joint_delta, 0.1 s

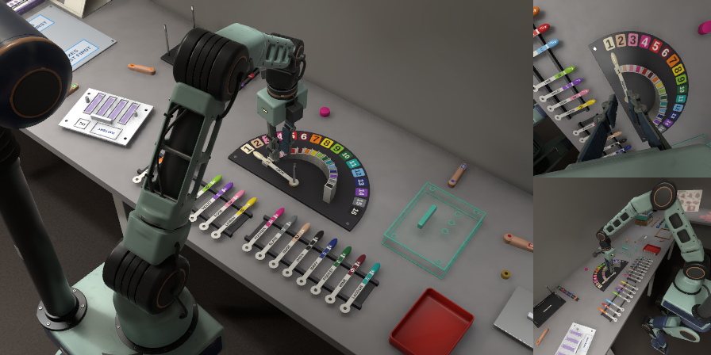R joints -9 30 9 99 -6 51 -63, 513 143 105, 0 0 -100, 99 -11 0, 23. Torso joints 310. Base. Camera -277 -563 1238, 47 45 -76, 69 -72 0

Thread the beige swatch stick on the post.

R507463483539521500559500 B500500500
